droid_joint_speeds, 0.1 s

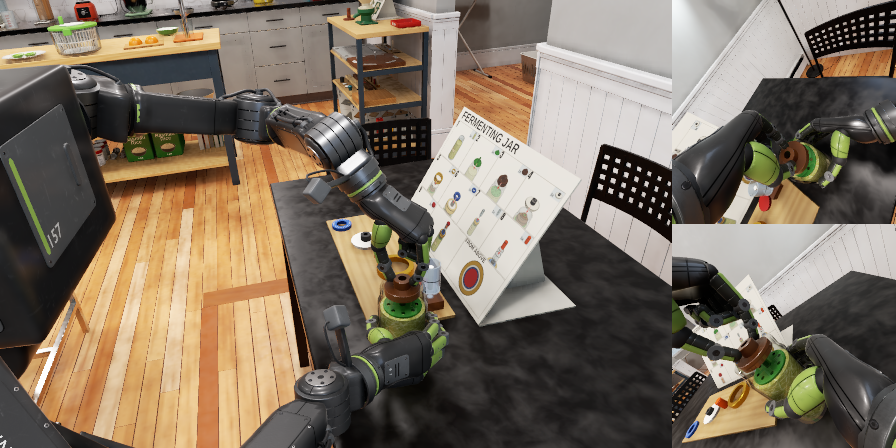R joints 42 34 -78 91 132 16 2, 520 20 90, 17 95 -27, 98 -17 0, 70, tips 15 5 124, 21 90 125, 4 90 125, -12 91 121, -28 87 109. L joints 71 28 -75 101 50 -70 43, 522 20 177, 0 -1 -100, -87 49 -1, 11, tips 15 -28 124, 15 -62 125, 7 -45 63, -10 -43 56, -22 -42 51. Torso joints 394. Base. Camera 390 -559 610, 6 87 -50, 99 -10 -7

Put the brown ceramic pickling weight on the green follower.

[0.00, 0.00, 0.00, 0.00, 0.00, 0.00, 0.00, 0.42, 0.000, 0.000, 0.000, 0.000, 0.000, 0.000, 0.000, 0.000, 0.000, 0.000, 0.000, 0.000, 0.000, 0.000, 0.000, -0.05, 0.01, -0.02, 0.00, -0.04, 0.04, 0.00, 1.00, 0.000, 0.000, 0.000, 0.000, 0.000, 0.000, 0.000, 0.000, 0.000, 0.000, 0.000, 0.000, 0.000, 0.000, 0.000, 0.000, 0.000, 0.000, 0.00]
